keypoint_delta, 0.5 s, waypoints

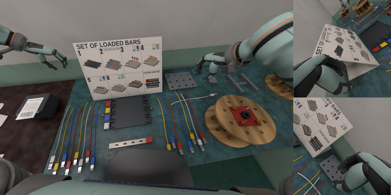R 220 276 289, 0 100 0, -29 0 96, 26, tips 13 20 104, 20 59 105, 6 58 105. L -411 298 375, 0 100 0, -89 0 -45, 26, tips 13 -20 105, 20 -59 105, 5 -59 105. Base. Head 3 49. Camera 499, 0 83 55, 100 1 0

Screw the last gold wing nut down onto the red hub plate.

R501500500498500504500500496t501500500i500500500m500500500 L507600503495501498503501502t500500500i500500500m500500500 B500500500
